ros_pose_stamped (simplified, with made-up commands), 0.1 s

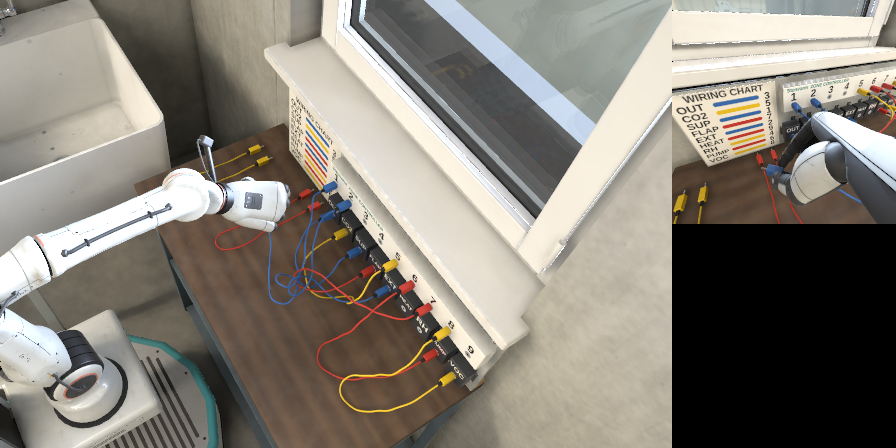R 614 96 130, 36 45 -82, 78 -63 -1, 0, tips 23 51 175, 23 82 177, 9 64 89, -14 60 80, -31 59 73. Base. Camera 226 -631 1248, 35 43 -83, 83 -56 7
pose: {position: {x: 0.6142, y: 0.0964, z: 0.1302}, orientation: {x: -0.861, y: -0.409, z: -0.272, w: 0.133}}
gripper: {position: 0.0001}
thumb: {thumb_x: 0.0230, thumb_y: 0.0515, thumb_z: 0.1752}
index: {index_x: 0.0229, index_y: 0.0819, index_z: 0.1767}
middle: {middle_x: 0.0093, middle_y: 0.0638, middle_z: 0.0886}
ring: {ring_x: -0.0139, ring_y: 0.0605, ring_z: 0.0799}
little: {little_x: -0.0310, little_y: 0.0593, little_z: 0.0726}
base: {forward: 0.0000, left: 0.0000, turn_left: 0.000}

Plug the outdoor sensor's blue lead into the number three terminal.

pose: {position: {x: 0.6223, y: 0.0813, z: 0.1726}, orientation: {x: -0.889, y: -0.345, z: -0.282, w: 0.108}}
gripper: {position: 0.0000}
thumb: {thumb_x: 0.0235, thumb_y: 0.0681, thumb_z: 0.1698}
index: {index_x: 0.0258, index_y: 0.0647, index_z: 0.1704}
middle: {middle_x: 0.0092, middle_y: 0.0638, middle_z: 0.0884}
ring: {ring_x: -0.0140, ring_y: 0.0600, ring_z: 0.0802}
little: {little_x: -0.0302, little_y: 0.0589, little_z: 0.0725}
base: {forward: 0.0000, left: -0.0001, turn_left: 0.000}
